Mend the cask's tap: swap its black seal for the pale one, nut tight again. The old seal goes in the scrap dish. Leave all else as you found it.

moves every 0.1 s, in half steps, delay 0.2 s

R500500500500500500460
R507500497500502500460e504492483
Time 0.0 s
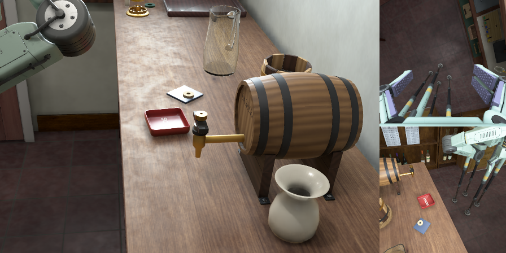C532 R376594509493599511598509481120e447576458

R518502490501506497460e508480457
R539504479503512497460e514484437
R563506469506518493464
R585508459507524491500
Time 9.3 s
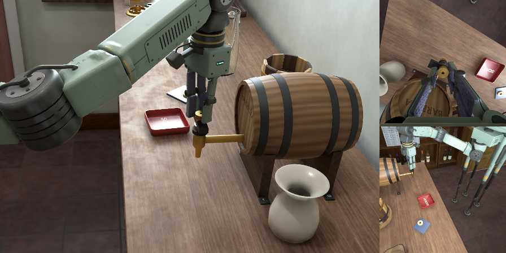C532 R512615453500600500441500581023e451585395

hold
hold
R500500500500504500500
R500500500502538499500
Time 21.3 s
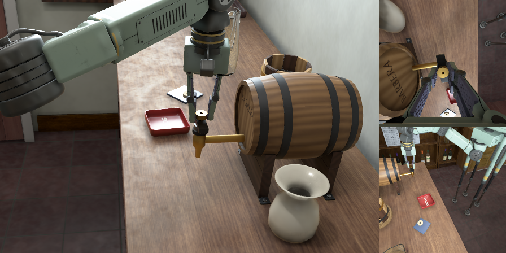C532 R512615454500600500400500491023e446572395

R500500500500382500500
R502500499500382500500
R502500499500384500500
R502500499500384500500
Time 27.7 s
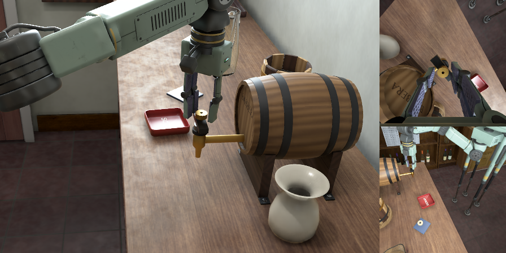C532 R512615453500600500412500547037e445571395

hold
hold
R502500499500496500500
R500500500500462500500
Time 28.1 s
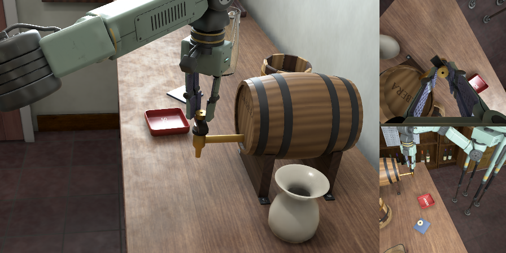C532 R512615454500600500412500547024e445571395

R500500500500418500497
R500500500500390500500
R500500500500382500500
R502500499500382500500
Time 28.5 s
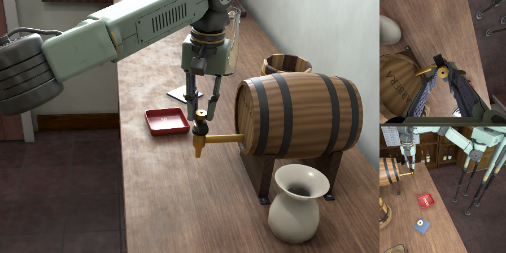C532 R512615454500600500401500512024e445572395

R502500499500384500500
R502500499500382500500
R502500499500382500500
R502500499500384500500
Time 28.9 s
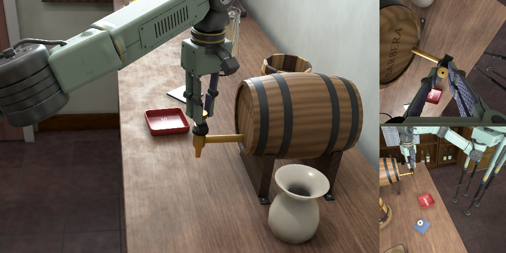C532 R512615454500600500425500434023e447576395

R502500499500382500500
R502500499500384500500
R502500499500384500500
R502500499500384500500
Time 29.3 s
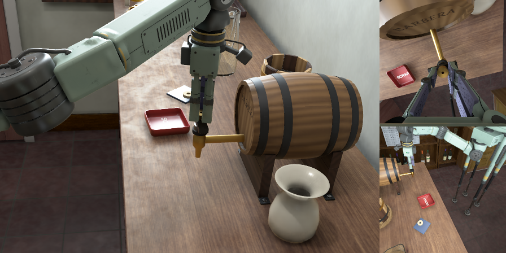C532 R512615454499600500498500400023e449579395

R502500499502384499500
R502500499502382499500
R502500499502380499500e499500498
R502500499500382500500
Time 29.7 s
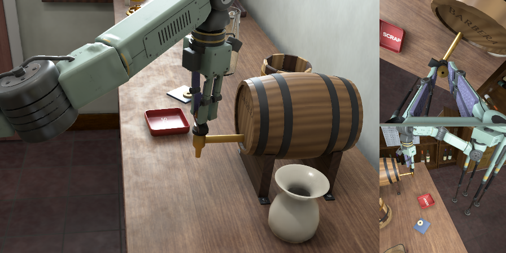C532 R512615454499600500572501430023e450582395

R502500499500382500500
R502500499500382500500
R502500499502382499500e499500498
R502500499502382499500e494488496
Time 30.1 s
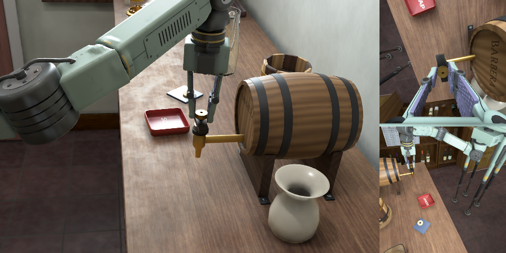C532 R512615454499600500600501506023e450583395

R502500499500384500500
R502500499499384498500
R502500499500382500500
R502500499500384500500e498496501
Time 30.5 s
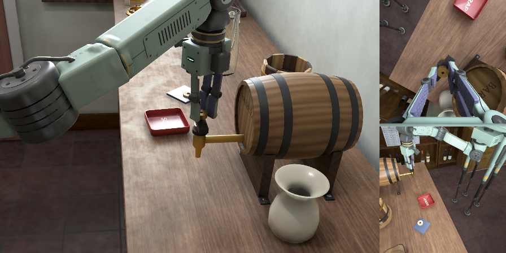C532 R512615454499600500562500579023e450582395

R502500499502384499500e495488498
R502500499502382499500
R502500499500384500500
R500500500499420498500
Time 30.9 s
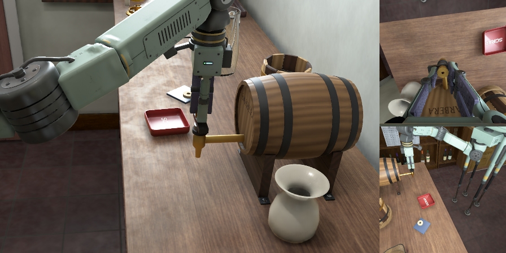C532 R512615453500600500484500599024e450583395

R500500500499464498500
hold
R502500499500500500500
hold
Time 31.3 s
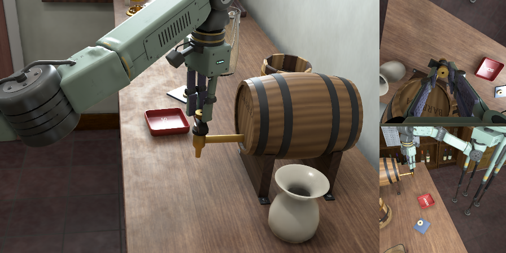C532 R512615454500600500441500581023e450584395

R502500499500500500513
hold
hold
hold
R498500501500504500500
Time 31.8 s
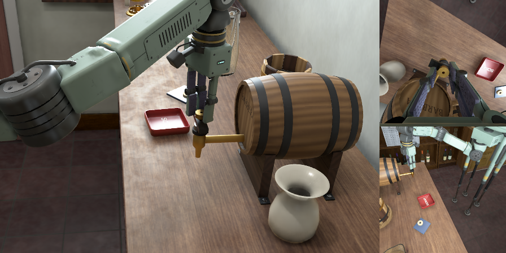C532 R513615453500600500441500581032e450584395

R498500501500538500500
R500500500500582500500
R500500500500610500500
R500500500500616500500
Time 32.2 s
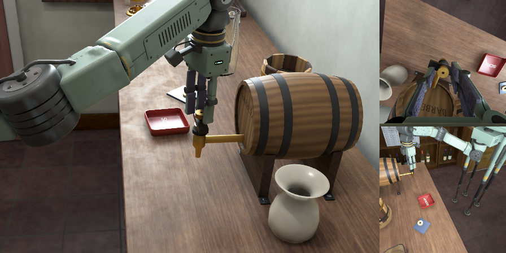C532 R512615453500600500456500590037e450584395

R500500500500616500500
R500500500500618500500
R500500500500616500500
R500500500500616500500
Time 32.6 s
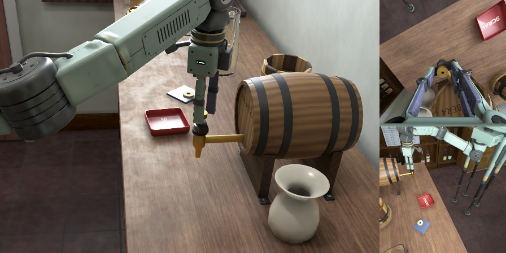C532 R512615454500600500536500593037e449581395

R500500500500618500500
R500500500500616500500
R499500498500618500500
R500498500500620500500
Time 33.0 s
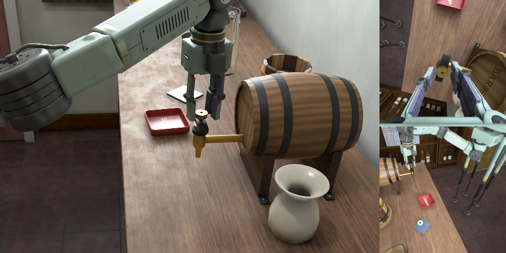C532 R512615454500600500593500537037e448578395

R500498500502620499500e487472501
R500500500500618500500
R500500500500616500500e496492500
R501500502500618500500e502504499
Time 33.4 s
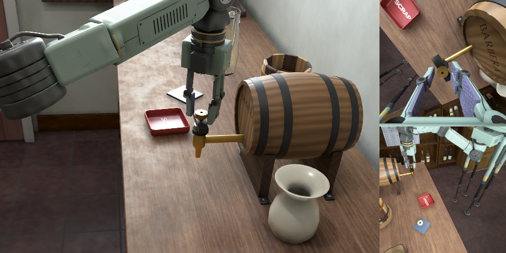C532 R512615454500600500590500455037e446574395

R500502500500618500500
R500500500500618500500e500498500
R500498500500616500500e500502500
R500500500500618500500
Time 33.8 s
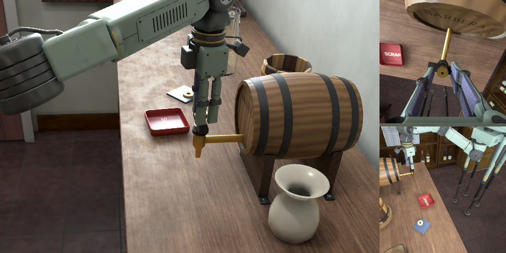C532 R512615453500600500528500404037e446572396

R500500500500618500500e500502500
R500500500500620500500
R500502500500616500500e502502499
R500500500500614500500e504504498
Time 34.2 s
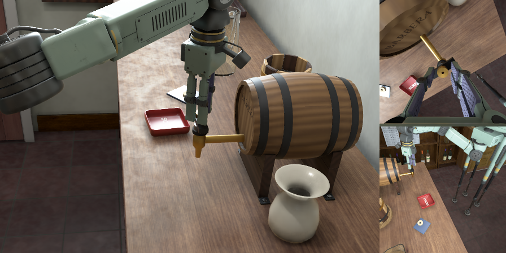C532 R512615454500600500447500415037e445572396

R500500500500616500500
R502500499500620500500
R500498500500620500500
R498500501500612500500
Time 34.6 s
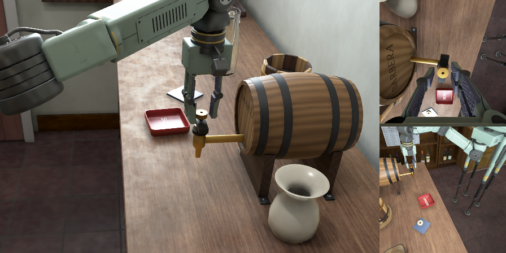C532 R513615453500600500402500482037e445572395

R500500500500580500500
R500500500500536500500
hold
R500500500500500500484
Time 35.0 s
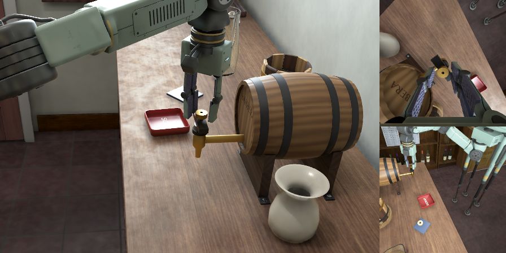C532 R512615454500600500411500546037e443568397

hold
hold
hold
R502500499500496500500
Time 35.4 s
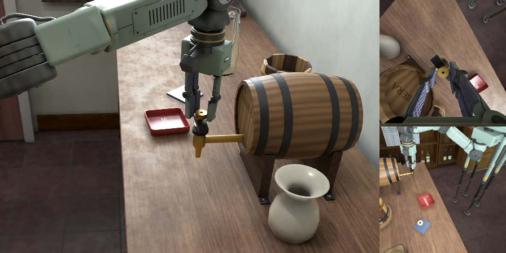C532 R512615454500600500412500547026e443567397

R502500499500466500500
R500500500500428500496
R500500500500404500500
R500500500500396500500
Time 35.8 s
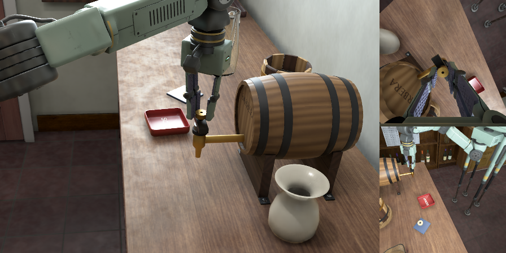C532 R512615454500600500405500533023e444568397

R501500497500396500500
R501500497500396500500
R502500499500398500500
R502500499500396500500
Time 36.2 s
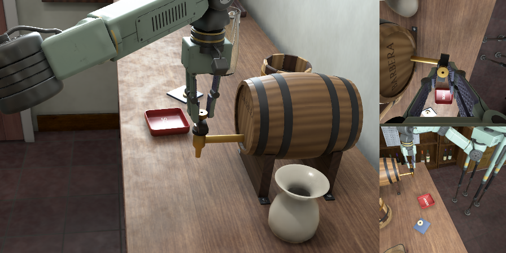C532 R512615454500600500408500461023e445572396

R502500499500394500500
R502500499500394500500
R502500499500398500500
R502500499500398500500
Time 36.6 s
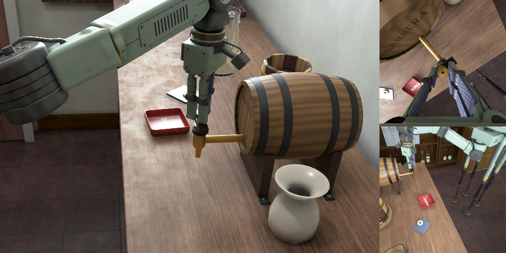C532 R512615454500600500458500409023e447575395

R502500499499428498500
R502500499499468498500
hold
hold
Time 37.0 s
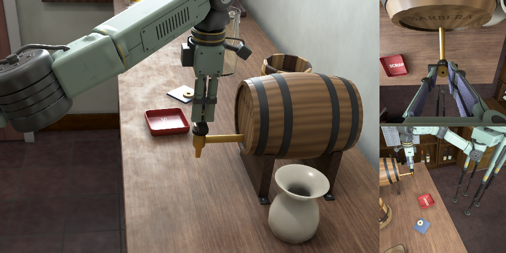C532 R512615454500600500516500401023e448578395

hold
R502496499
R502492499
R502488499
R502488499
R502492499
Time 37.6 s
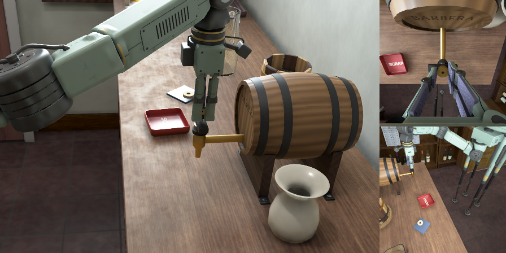C532 R512614454500600500517500401023e448578395

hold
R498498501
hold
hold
